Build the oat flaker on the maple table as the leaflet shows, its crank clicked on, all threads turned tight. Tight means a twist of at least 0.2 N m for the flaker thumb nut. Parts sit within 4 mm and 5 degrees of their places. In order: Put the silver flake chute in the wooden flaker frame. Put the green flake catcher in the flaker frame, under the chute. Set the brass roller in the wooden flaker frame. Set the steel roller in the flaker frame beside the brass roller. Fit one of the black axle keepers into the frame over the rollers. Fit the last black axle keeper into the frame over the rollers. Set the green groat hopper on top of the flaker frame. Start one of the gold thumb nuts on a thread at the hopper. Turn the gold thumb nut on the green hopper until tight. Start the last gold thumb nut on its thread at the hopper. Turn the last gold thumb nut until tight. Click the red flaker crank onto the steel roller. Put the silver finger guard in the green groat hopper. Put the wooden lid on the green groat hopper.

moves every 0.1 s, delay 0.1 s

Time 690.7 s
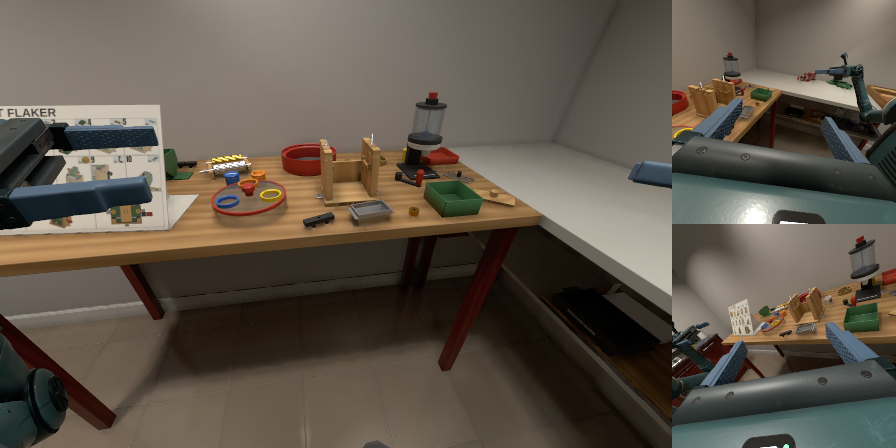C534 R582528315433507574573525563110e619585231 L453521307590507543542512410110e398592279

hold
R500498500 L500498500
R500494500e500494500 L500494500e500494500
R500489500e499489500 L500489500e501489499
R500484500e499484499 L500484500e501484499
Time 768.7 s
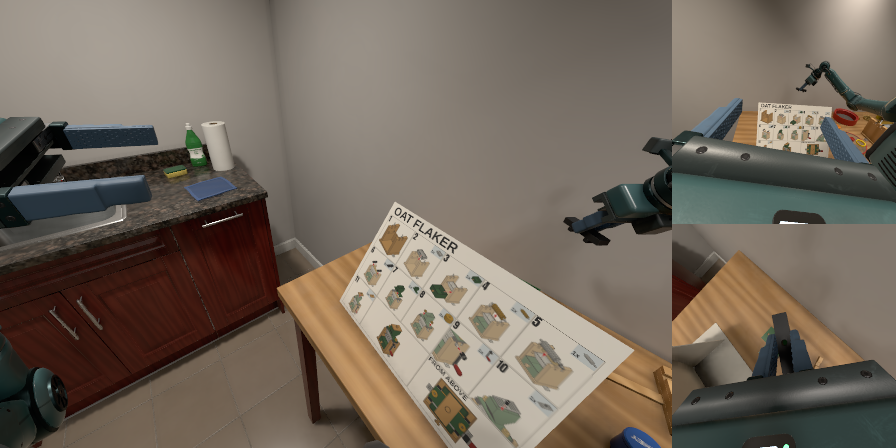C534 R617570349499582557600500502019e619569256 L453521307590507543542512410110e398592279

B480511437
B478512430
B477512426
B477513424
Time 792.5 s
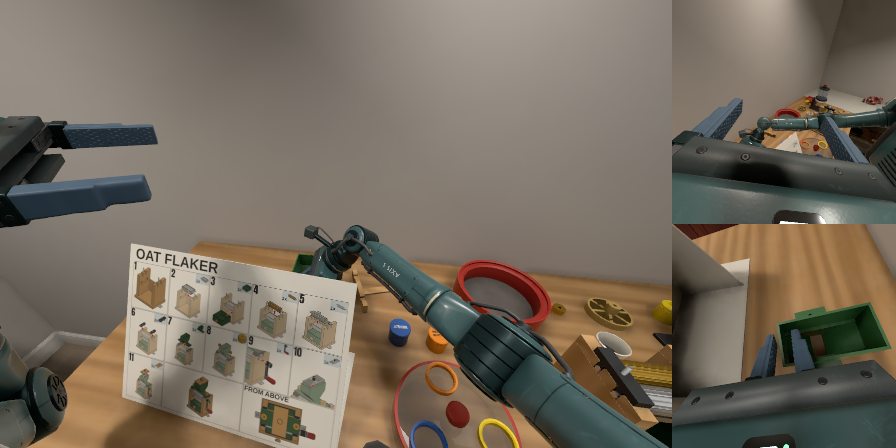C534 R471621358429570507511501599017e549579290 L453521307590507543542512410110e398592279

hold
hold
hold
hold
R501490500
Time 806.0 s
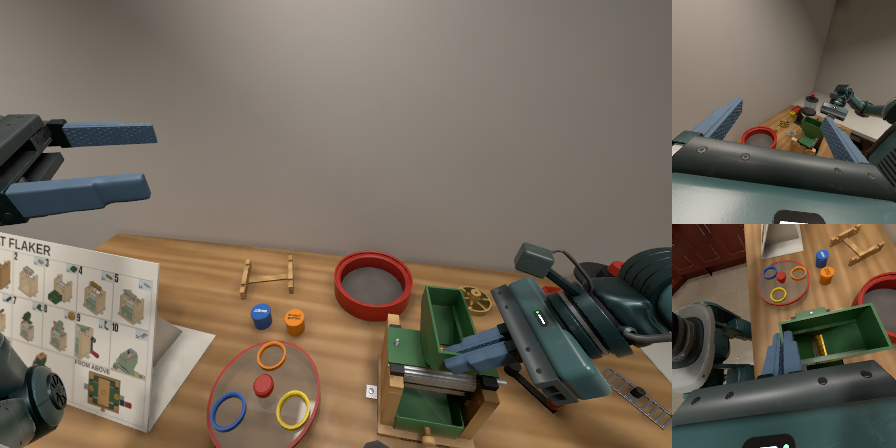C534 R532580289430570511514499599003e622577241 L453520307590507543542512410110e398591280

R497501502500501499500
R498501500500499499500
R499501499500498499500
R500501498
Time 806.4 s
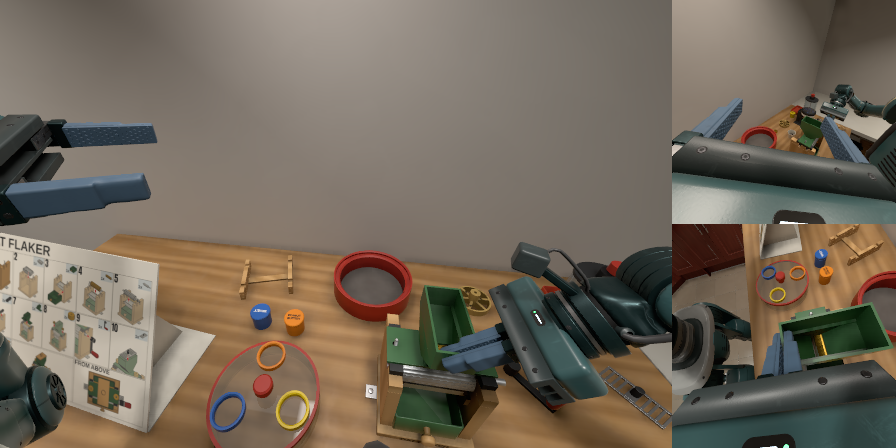C534 R531580289430571511515499599003e621577242 L453520307590507543542512410110e397592280

R500501498500501500500
R500501499500503500500
R502501500500500500500
R503500501499497499500
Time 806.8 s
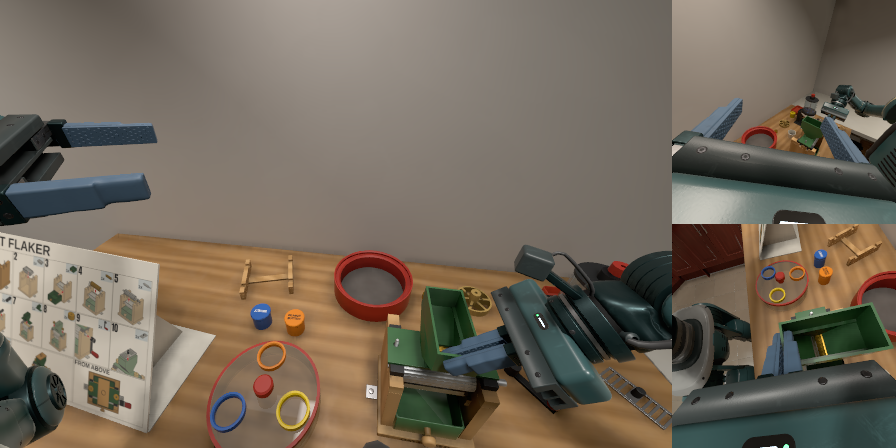C534 R531580288430570512516499599003e622577240 L453520307590507543542512410110e398591280

R501501501
R498502501500500499500
R498503501500501499500
R499504501
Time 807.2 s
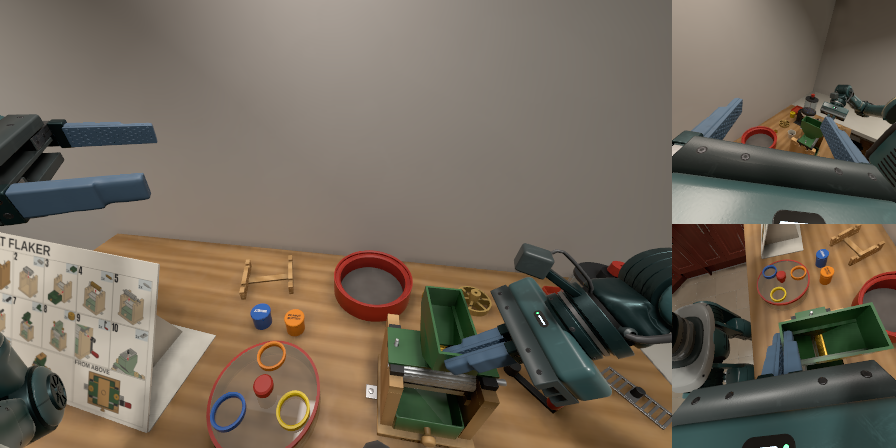C534 R532580289430570511514499599003e622577241 L453520307590507543542512410110e398592280

hold
hold
hold
R500502501
R500500501
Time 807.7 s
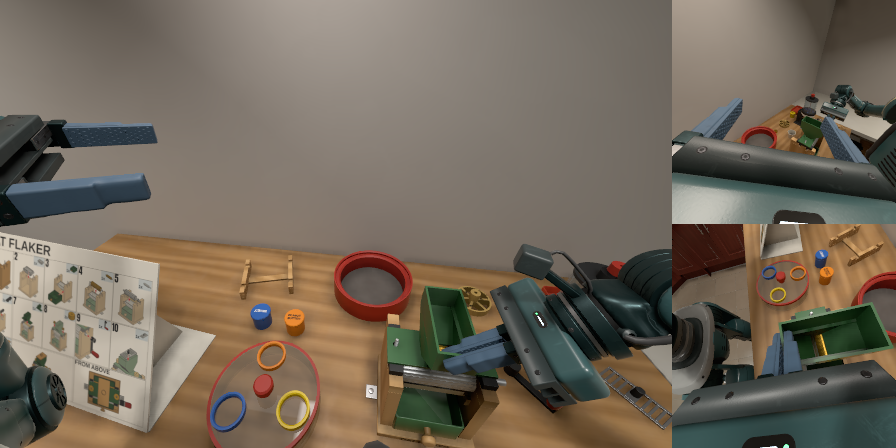C534 R532580289430570511515499599003e622577241 L453521307590507543542512410110e398592280

R501500501
R502500501
R503501502500499500500
R502501503
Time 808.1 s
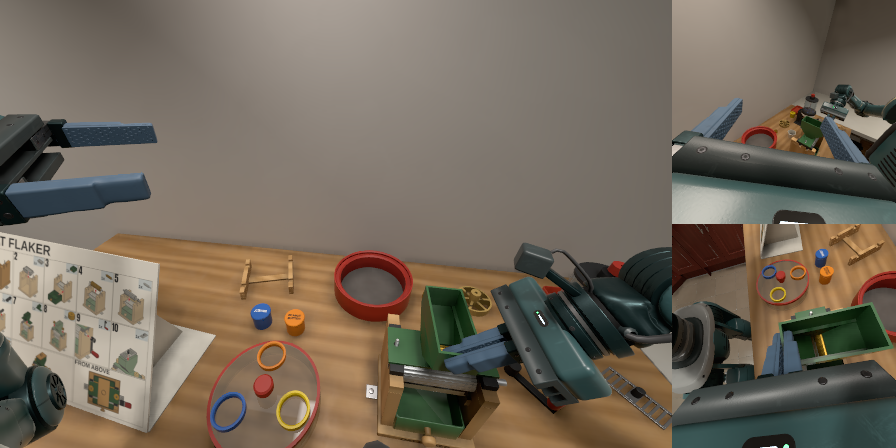C534 R532580289430570511515499599003e622577241 L453520307590507543542512410110e398591280

R499501504500501499500
R496501504501503499500
R495501502501501499500
R497501500500499500500
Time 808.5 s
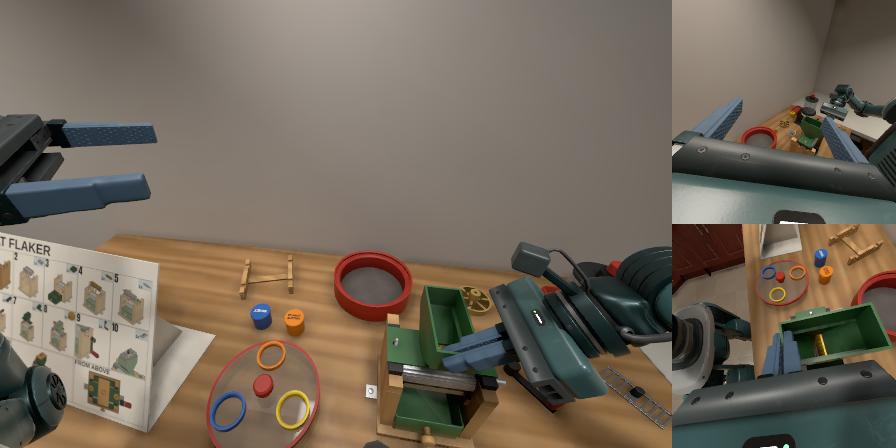C534 R531580289430571511515499599003e621577242 L453520307590507543542512410110e397592280

R498501499500498500500
R499501497
R499501497500500500500
R500501498500502500500
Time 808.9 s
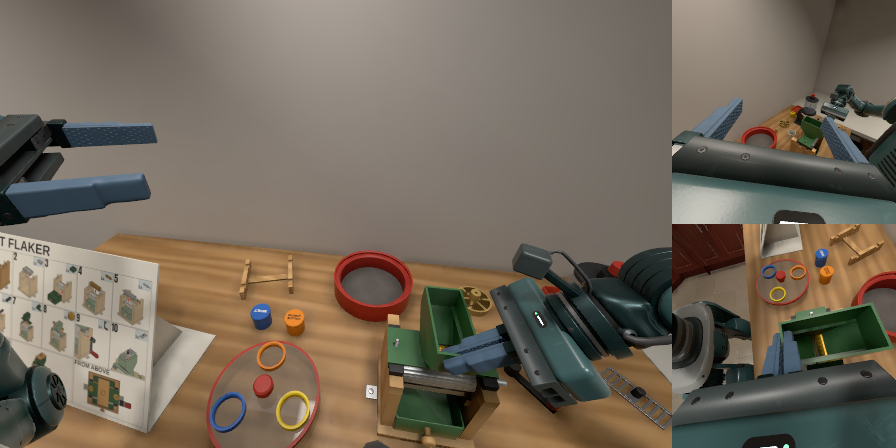C534 R531580289430571511515498599003e622577241 L453520307590507543542512410110e398591280

R503501500500500500500
R504500501499498500500
R501501502
R498502502
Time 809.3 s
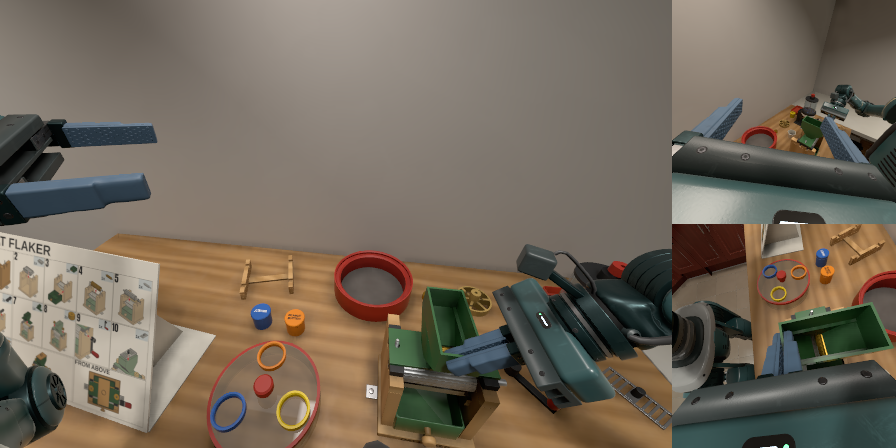C534 R532580289430570511514499599003e622577240 L453520307590507543542512410110e398591280

R498503501500501499500
R498504501
hold
hold
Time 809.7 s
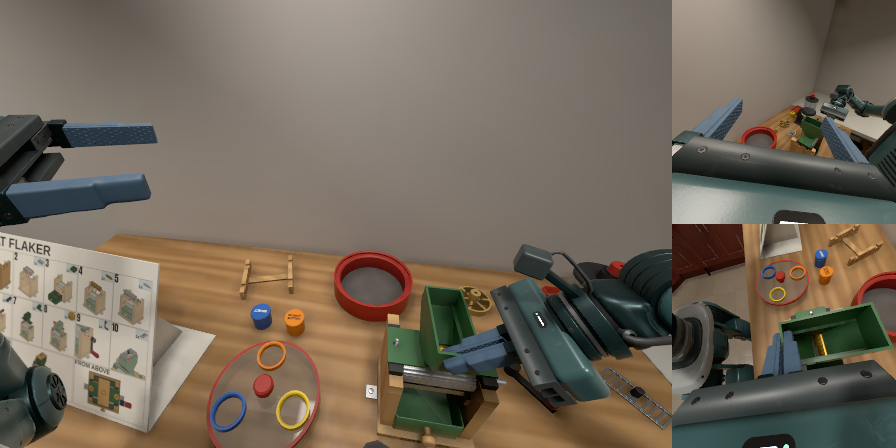C534 R532580289430570512515498599003e622577241 L453520307590507543542512410110e398592280

R499505501499500499517
hold
hold
hold
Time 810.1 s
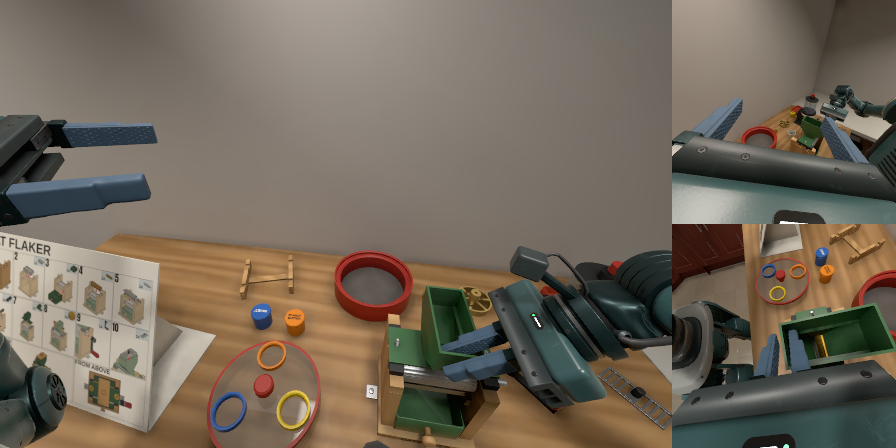C534 R531581289431571511515499599019e622577241 L453521307590507543542512410110e398592280

R502499500
R504490500
R506479499
R506470499500500501500
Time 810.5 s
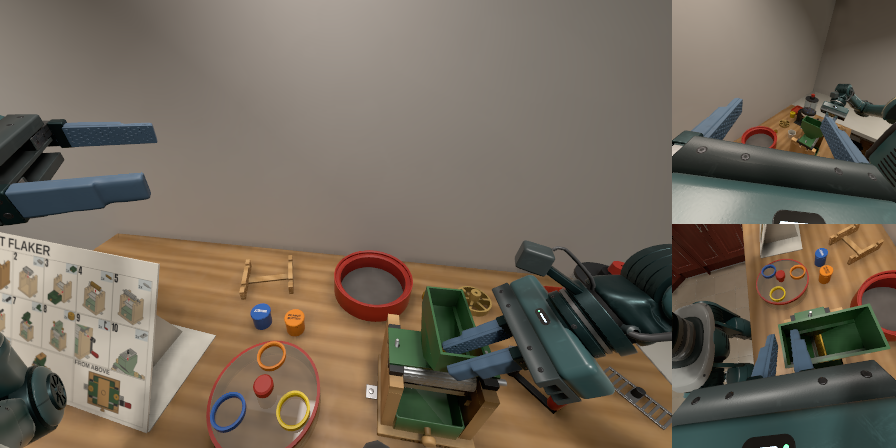C534 R533578289431571511515499599020e622577241 L453520307590507543542512410110e398591280

R504465501
R502461510501499499500
R500462521502497497532
R500473535504496495500
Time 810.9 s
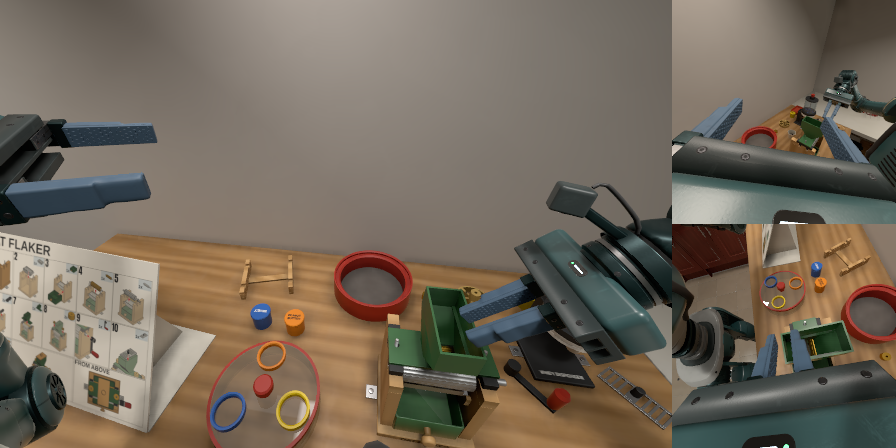C534 R534563292431572511514498599021e621571250 L453520307590507543542512410110e397591280

R501484546505495493500
R502489550506495493500
R503492551506495492500
R505500551506495491500
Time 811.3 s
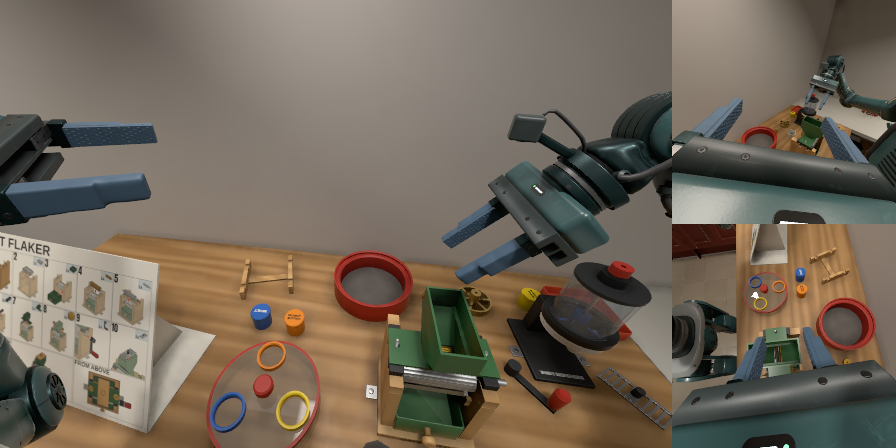C534 R535555312438578512506489599052e613565268 L453520307590507543542512410110e398591280

R507509550505494490500
R509521545503494489500e489484515
R512532540502494488500e492488510
R514541533502495488500
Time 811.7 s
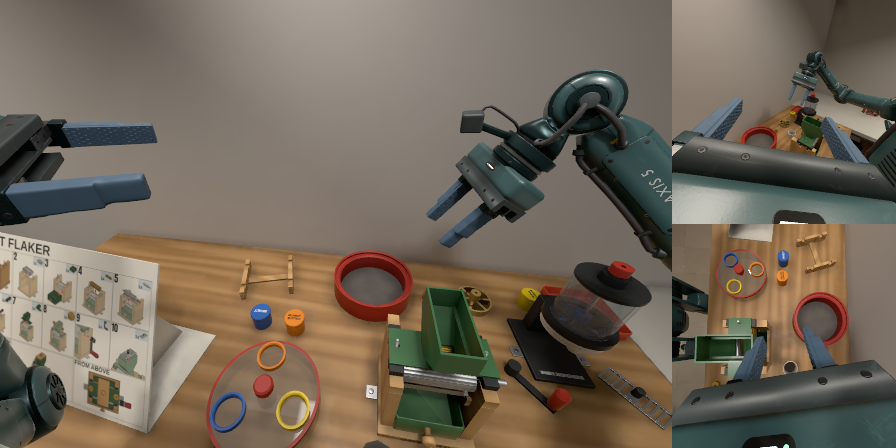C534 R538560332450586510494484599052e605558279 L453521307590507543542512410110e398591280

R514547527501495488500
R515550523499495488500
R515549521499495488500
R515548520499496488500
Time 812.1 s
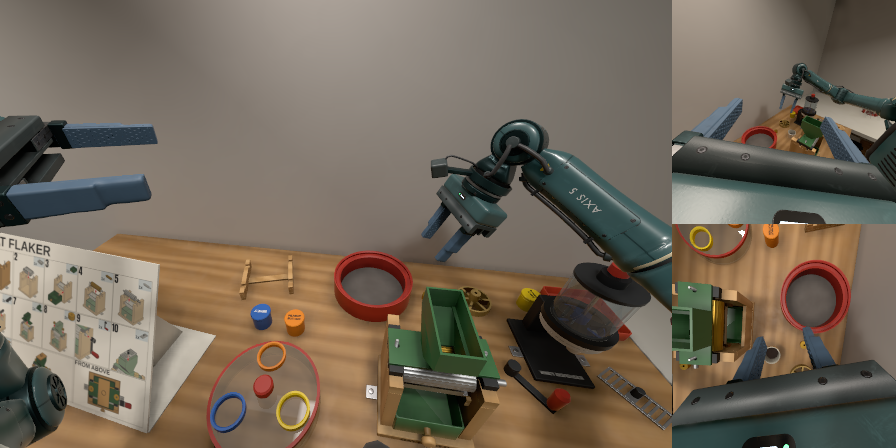C534 R544580344466594506483487598052e601559282 L453521307590507543542512410110e398592279

R516547521499496488500
R516546521499495489500
R516546521499495488500
R516545522499495488500
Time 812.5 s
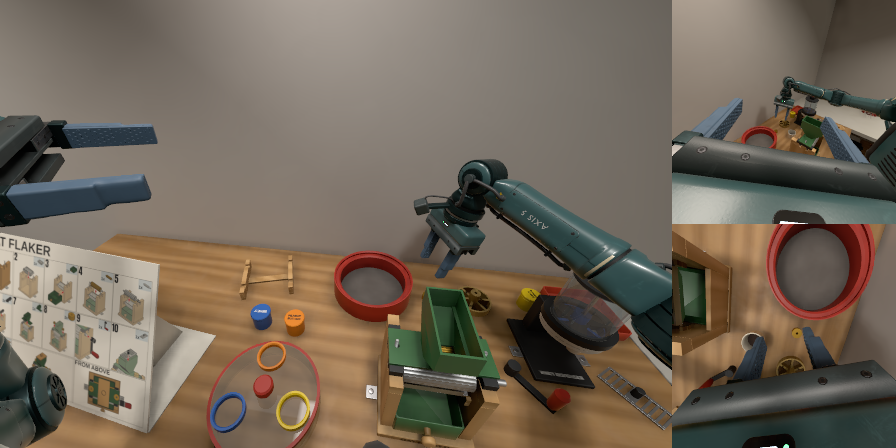C534 R550599353480598503475492597052e595561286 L453521307590507543542512410110e398592279

R516544522500495489500
R513543517500496491500
R508538512500498493500
R504529506
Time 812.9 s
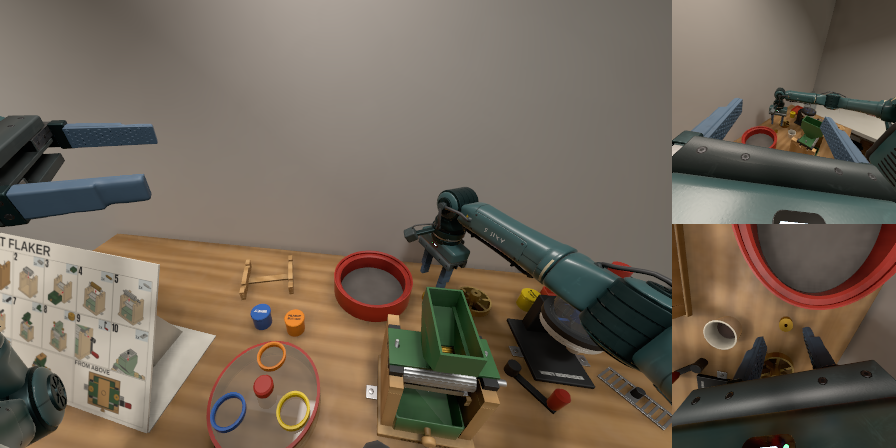C534 R556618361497600500467499594052e584564290 L453521307590507543542512410110e398592279

R501521502
R500511500
R500505500
hold
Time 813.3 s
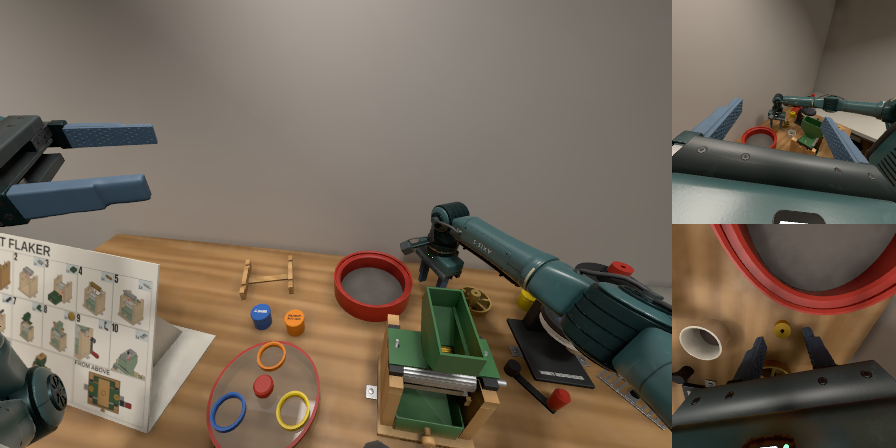C534 R557628363500600500467500594052e580566291 L453521307590507543542512410110e398592279

hold
hold
R500509499
R500518498500499499500
R500521499
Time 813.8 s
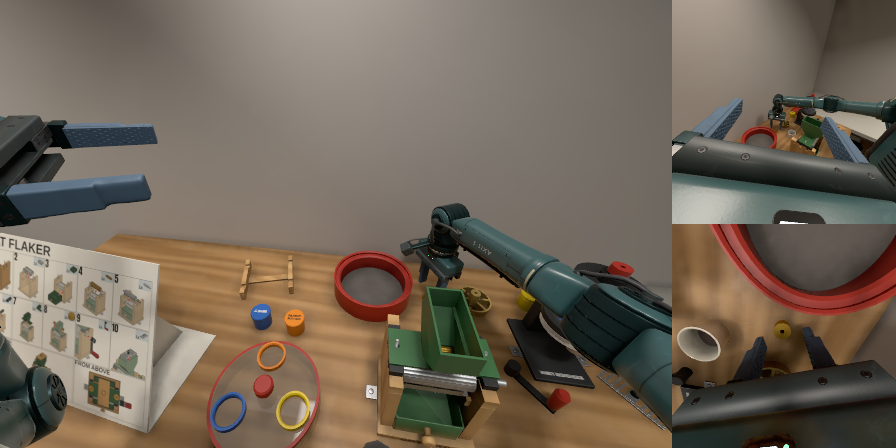C534 R557630363500600500467499594052e580567291 L453521307590507543542512410110e398592280

R500517500
R501509500
hold
R500500500
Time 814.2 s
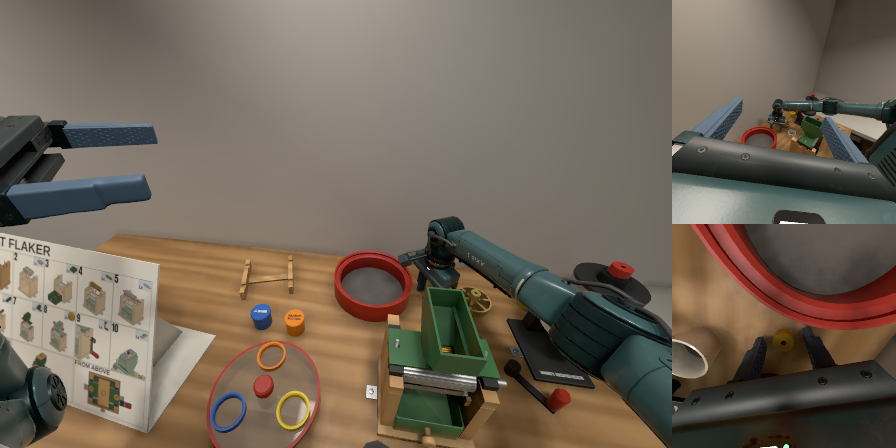C534 R558637363500600500466500594052e577570291 L453521307590507543542512410110e398592279

R500500500500500500460
R500500500500500500460
R500500500500500500460
R500500500500500500462
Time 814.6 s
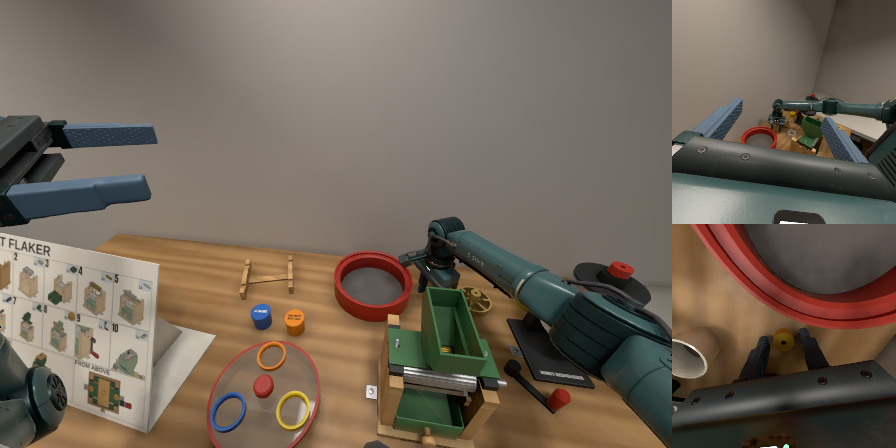C534 R558637363500600500466500594038e578570291 L453521307590507543542512410110e398592279

hold
hold
hold
hold
R500490500
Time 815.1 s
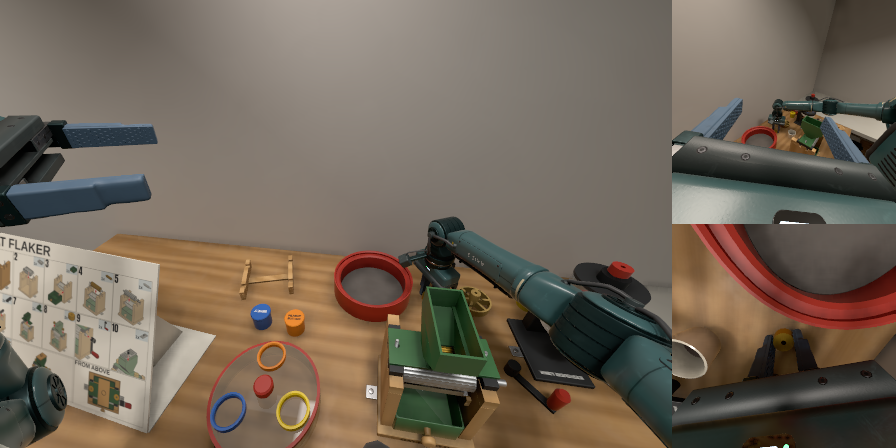C534 R558637363500600500466500594026e577570291 L453521307590507543542512410110e398592279

R499478500
R498467500
R495460500500498501500
R483457499502494503500
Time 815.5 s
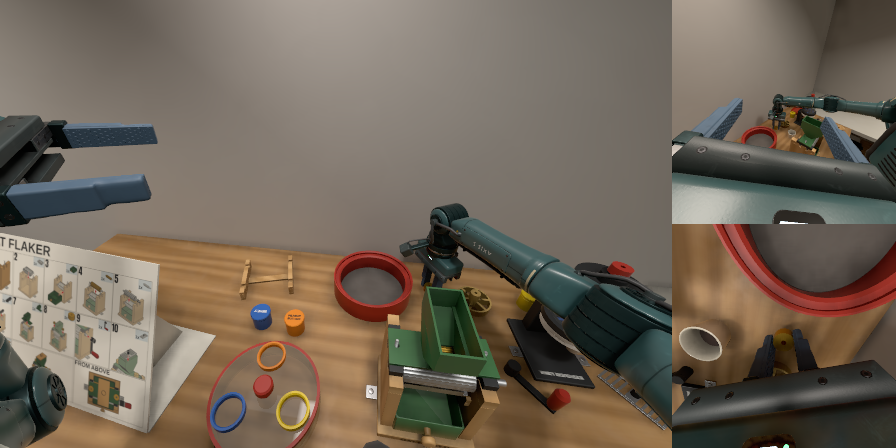C534 R557626363500600501465499594026e580567291 L453521307590507543542512410110e398592279

R471460497505489504500e508493499
R463462494506485505500
R461464493506484505500
R459465490507484506500
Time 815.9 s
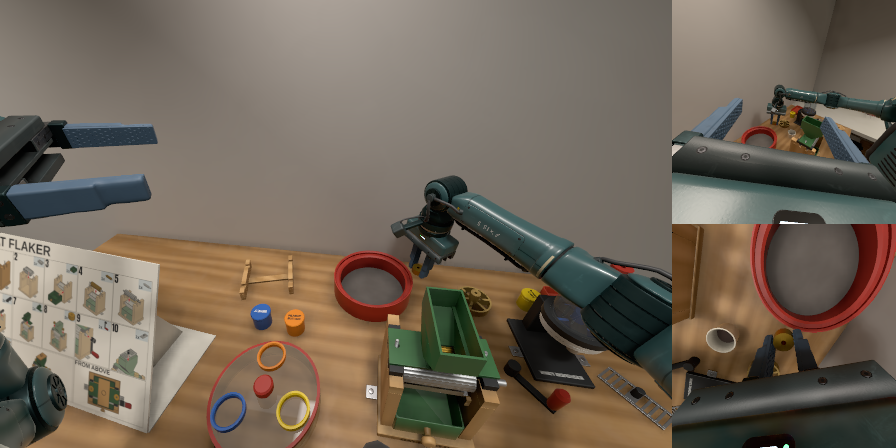C534 R544608361493599508449490586026e584562291 L453521307590507543542512410110e398592279

R458467486507484506500
R459468482507483506500
R460470478507483506500
R461472474507483507500
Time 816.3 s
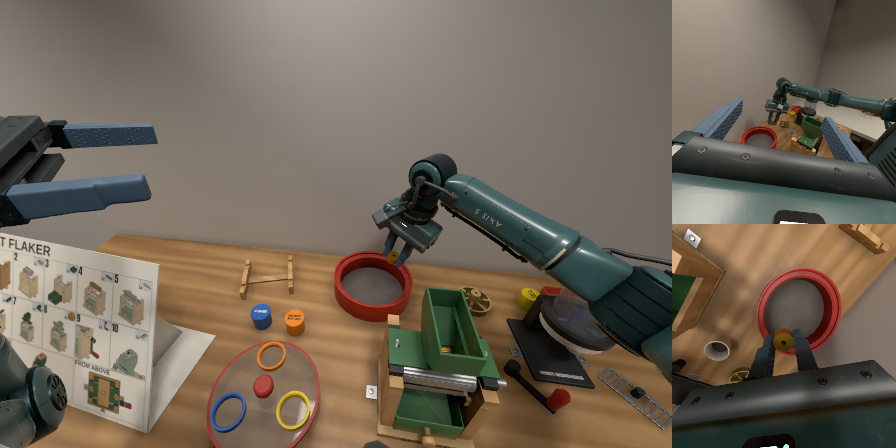C534 R526594353482597516431476568026e585560291 L453521307590507543542512410110e398592279

R463474469506483506500
R468477463504482504500
R474480458502482502500
R488487453499483496500
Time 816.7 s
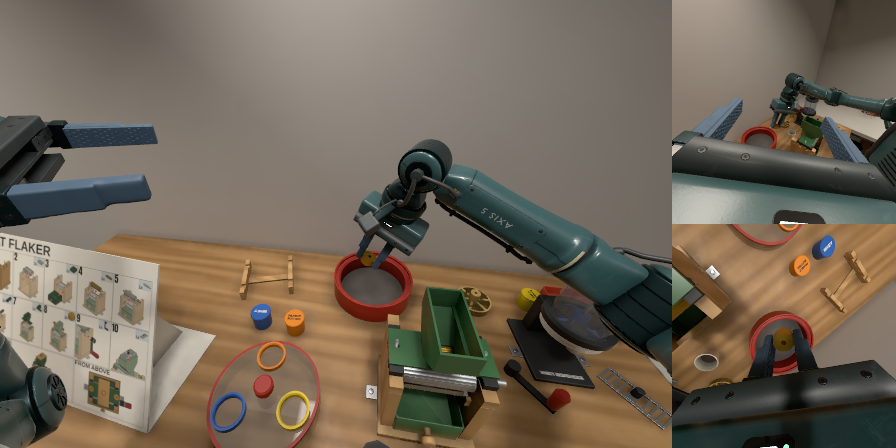C534 R511583338470594518418466545026e586559291 L453521307590507543542512410110e398592279

R503493449497484490500
R515497448495485485500e509482499
R524501450493486482500e513467498
R524506458493489483500e513465497
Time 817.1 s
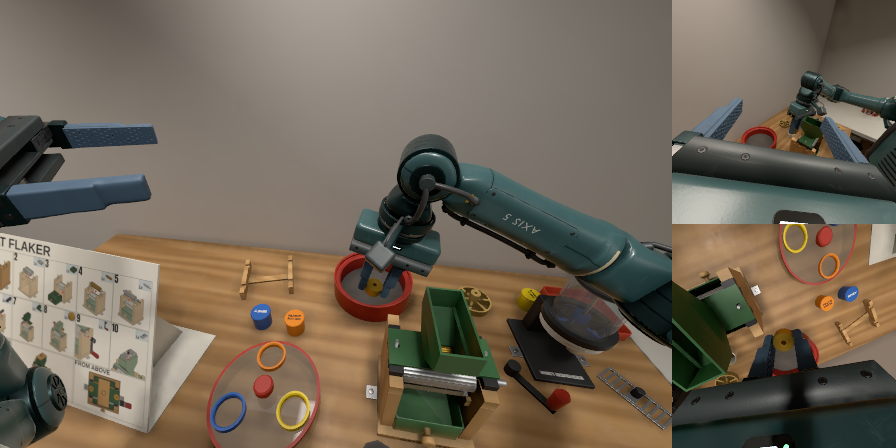C534 R513580316484598508405482525026e589554291 L453521307590507543542512410110e398592279

R521510466495492486500e510471497
R513514482497495492500e505483497
R505516495e504496498
R501511500499500499500e500502500
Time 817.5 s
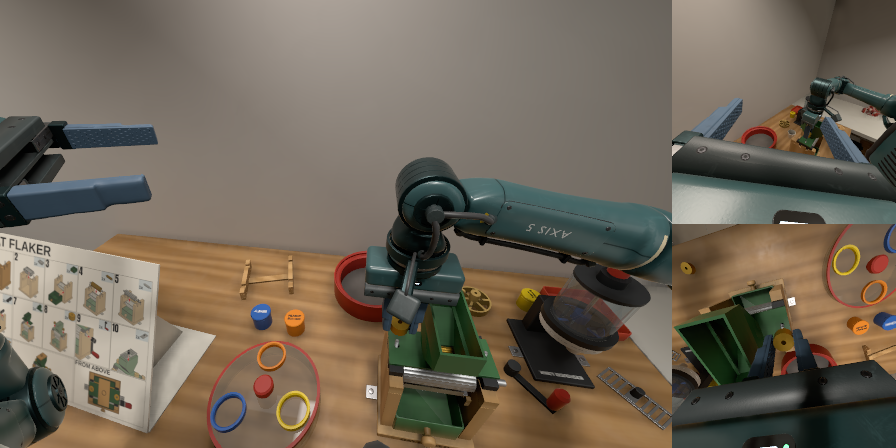C534 R520585304500600501401500514026e593542289 L453521307590507543542512410110e398592279

R501505500e500501500
R500502500
hold
hold
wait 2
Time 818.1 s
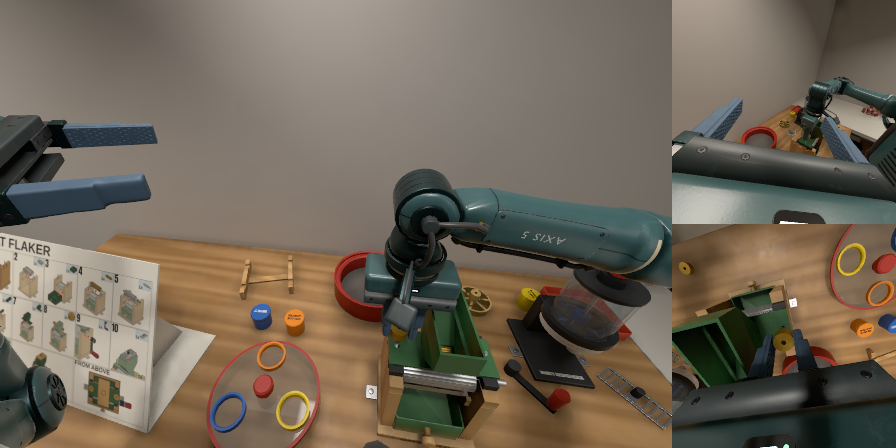C534 R520588304501600500401501514026e593543289 L453521307590507543542512410110e398592280

R501505500501500501500
R502510499501499502500
R502510499
R501509500
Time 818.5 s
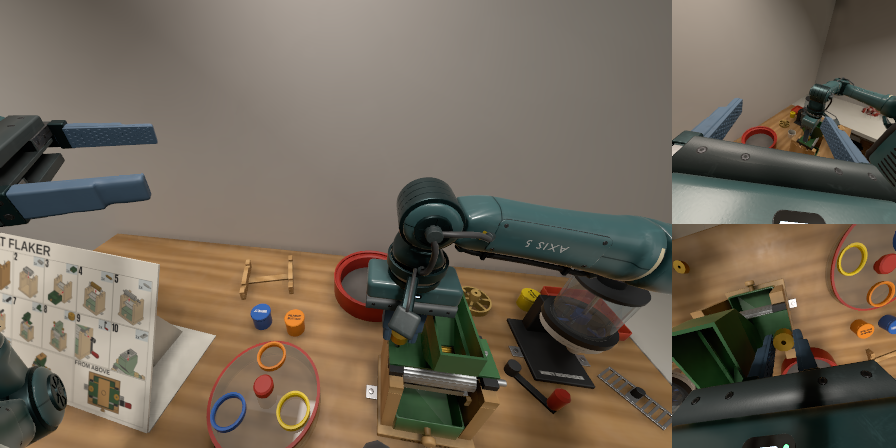C534 R521590304499600501401499513026e595544288 L453521307590507543542512410110e398592279

R499508500
R500507500
hold
R500501499
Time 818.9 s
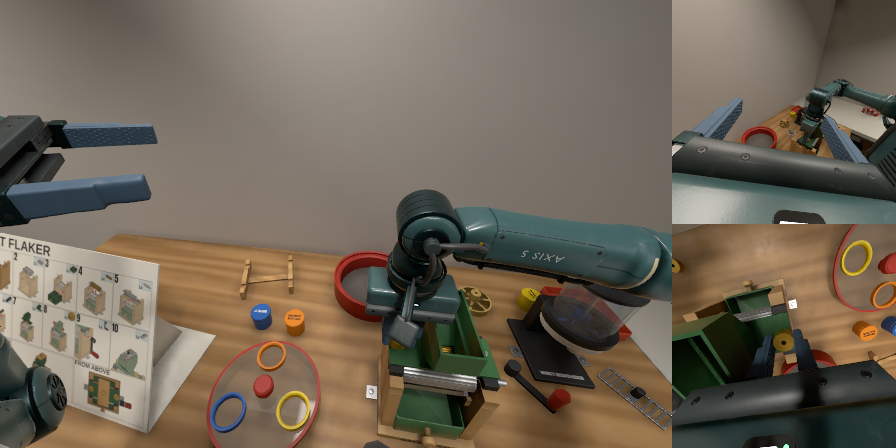C534 R521593304499600502401499513026e595546288 L453521307590507543542512410110e398592279

hold
hold
R501500499500522500500
R501500499499544500500
R501500499499552500500
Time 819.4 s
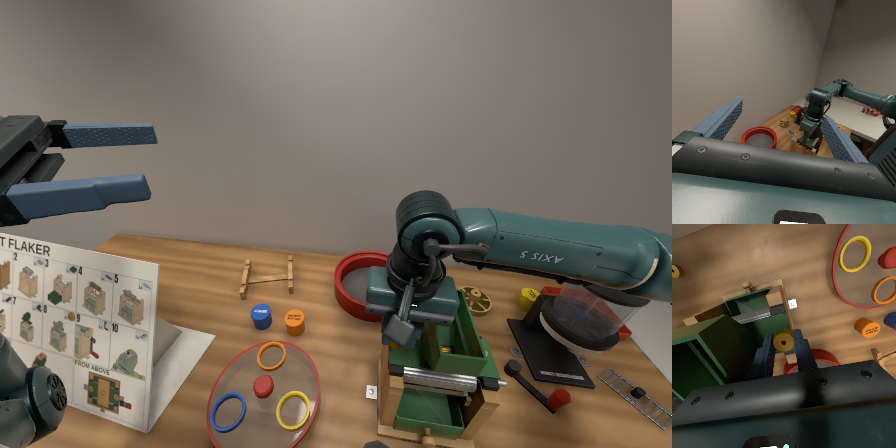C534 R521594304499600502403499526026e595546288 L453521307590507543542512410110e398592279

R500500499500552500500
R500500499499552500500
R500500500499552501500
R500500500500551500500
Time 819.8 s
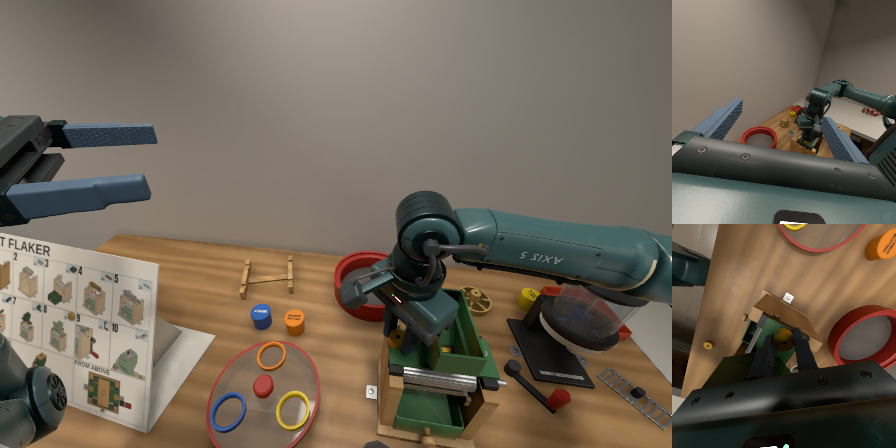C534 R521594304499600501451498587026e595547288 L453521307590507543542512410110e398592279

R500500500500551500500
R500500500499552500500
R500500500499552500500
R500500501500552500500
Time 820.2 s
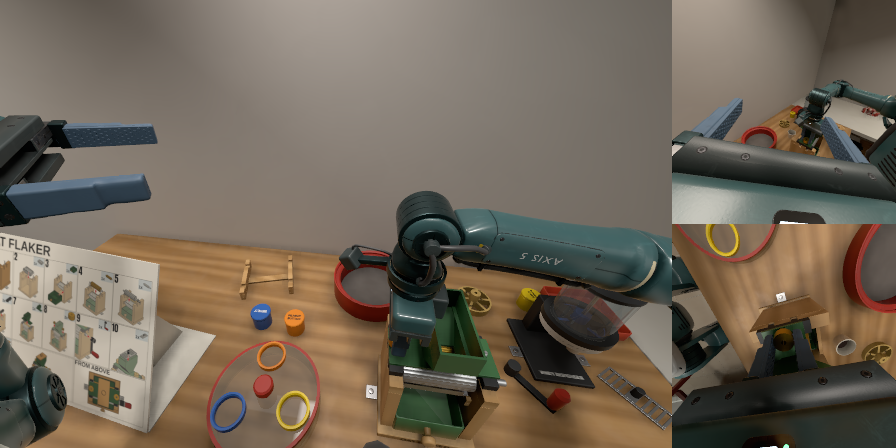C534 R521594304499600501518499598026e595547288 L453521307590507543542512410110e398592280

R500500501500552500500
R500500501500553501500e502497499
R500500501500553501500
R500500501499552500500
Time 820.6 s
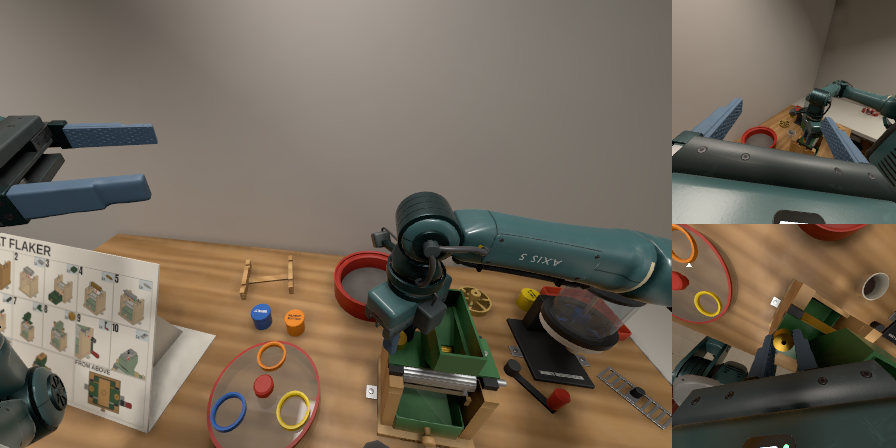C534 R521594304499600501583500556026e595547288 L453521307590507543542512410110e398592280

R500500502499552500500
R501500502500551501500
R501500502500551500500
R501500502500553500500
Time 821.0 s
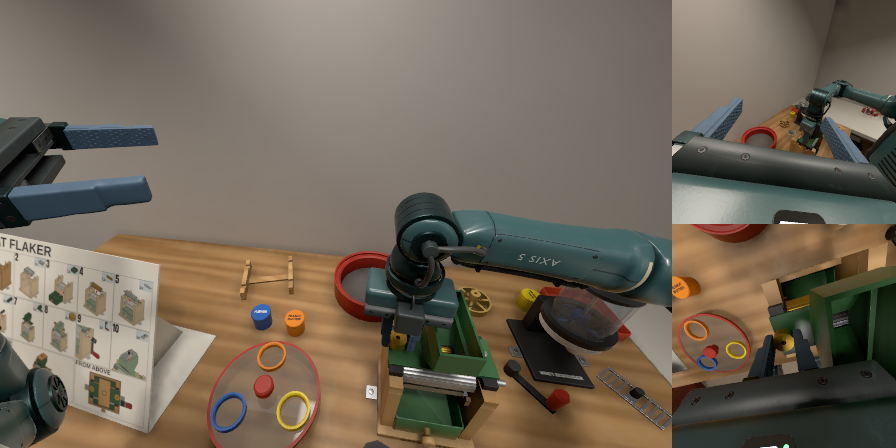C534 R521594304499600501596501471026e595548288 L453521307590507543542512410110e398592279

R501500501500553500500
R502500501500552500500
R502500501500549500500
R502500501500531500500
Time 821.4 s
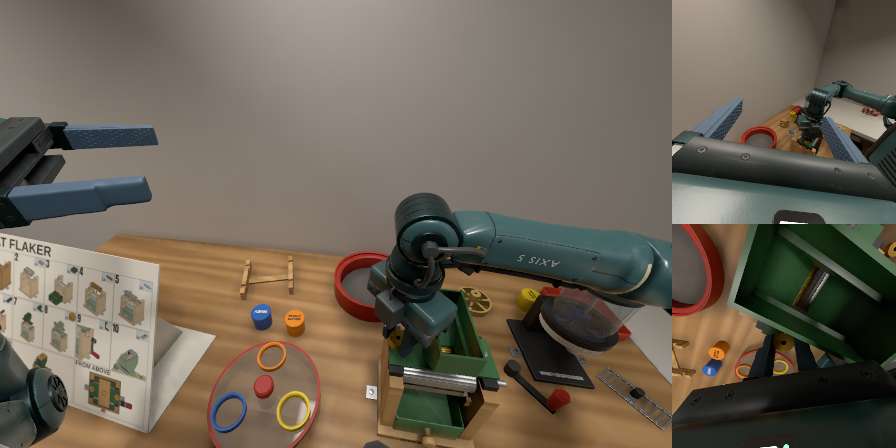C534 R520594304499600501555502417026e595548288 L453521307590507543542512410110e398592279

R502500501500510500500
hold
hold
R502500501500499500510
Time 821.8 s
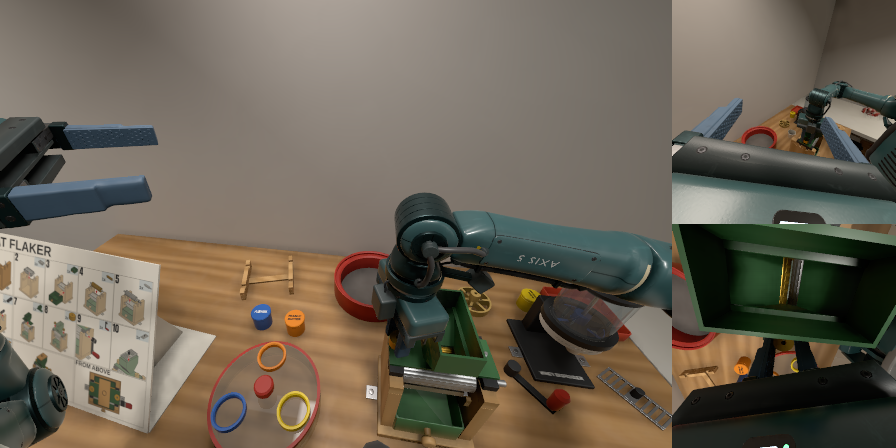C534 R520594304499600501521502402026e595549288 L453521307590507543542512410110e398592279

R502500501500495500509
R501500500500476500500
R500500499500457500500
R500500500500449500500
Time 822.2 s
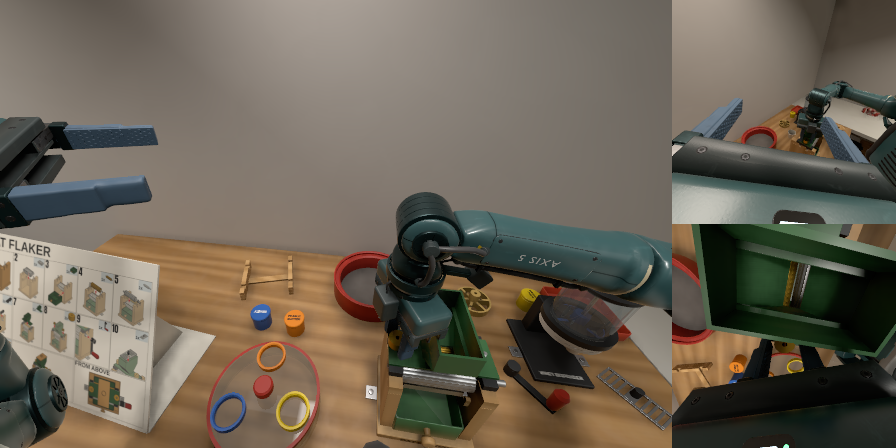C534 R521594304499600501536502407035e595549288 L453521307590507543542512410110e398592279

R500500500500448500500
R500500500501448500500
R500500500501449500500e501495500
R500500500500449500500
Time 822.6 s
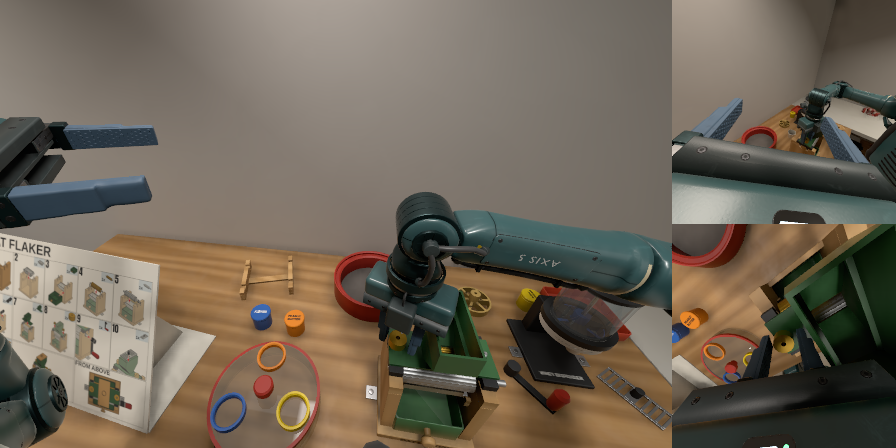C534 R521594304499600501592502460035e595549288 L453521307590507543542512410110e398592279

R500499500500448500500
R500499500501448500500
R500500500501448500500
R500500500500449500500
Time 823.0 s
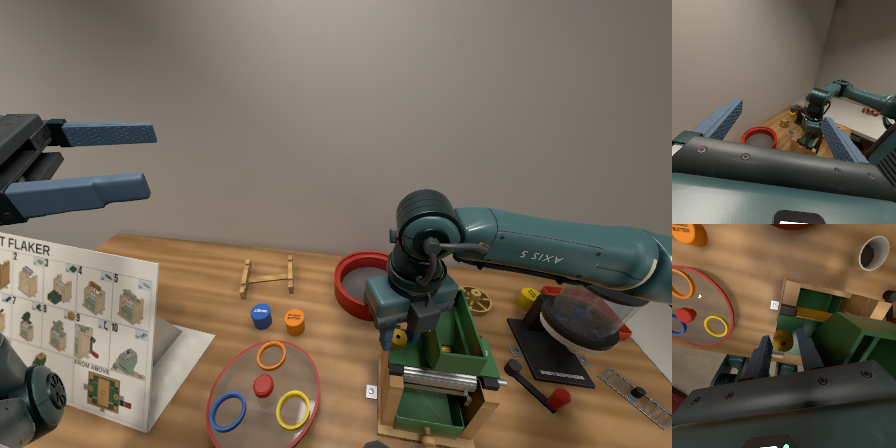C534 R521593304499600501593500538035e595547288 L453520307590507543542512410110e397591280

R500500500500449500500
R500500500500448500500
R500500500501447500500
R500500500501448500500
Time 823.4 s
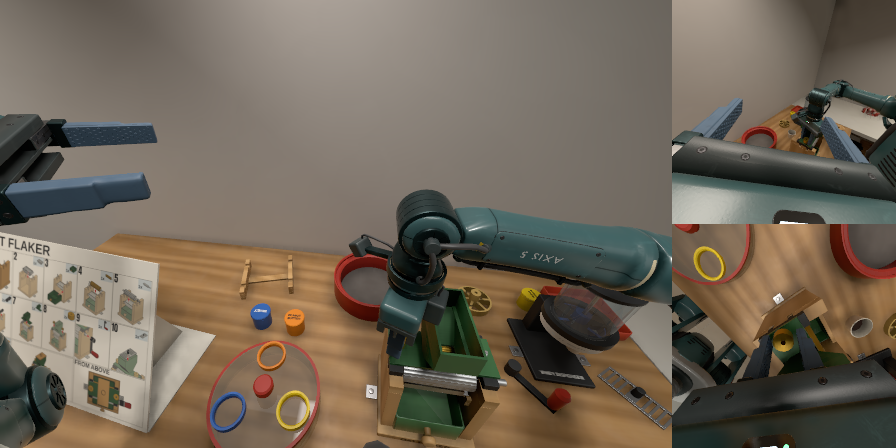C534 R521593304499600501539499592035e595547288 L453520307590507543542512410110e398591280

R500500500500448500500
R500500500500448500500e500496500
R500500500500449500500
R500500500500449500500
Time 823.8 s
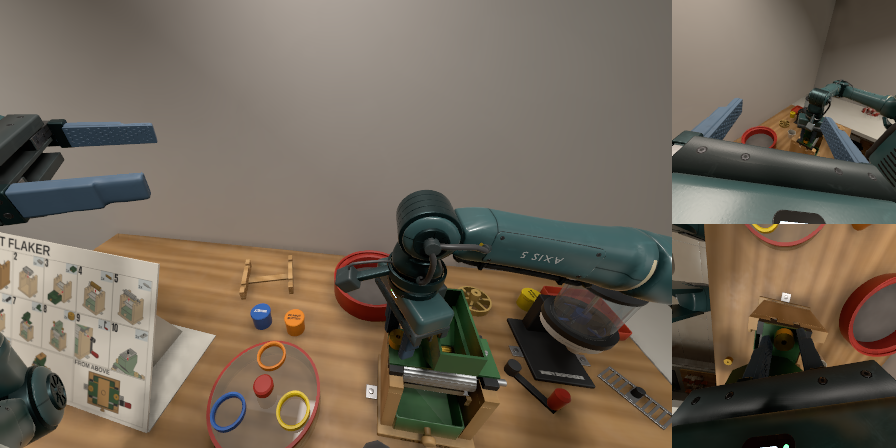C534 R521593304499600501460498592035e595547288 L453521307590507543542512410110e398592280

R500501500500449500500
R500500500501448500500
R500500500501447500500
R500500500500448500500
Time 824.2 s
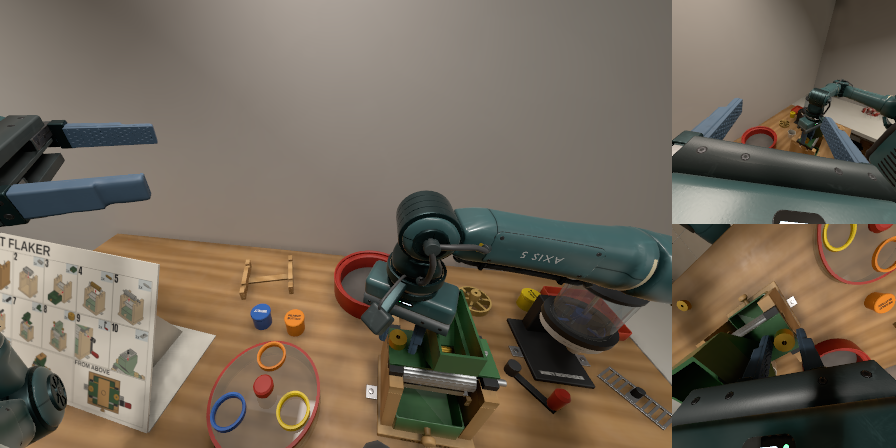C534 R521594304499600501411498546035e595547288 L453521307590507543542512410110e398592279

R500500500500449500500
R500500500501449500500
R500500500501448500500
R500500500500448499500e499496501
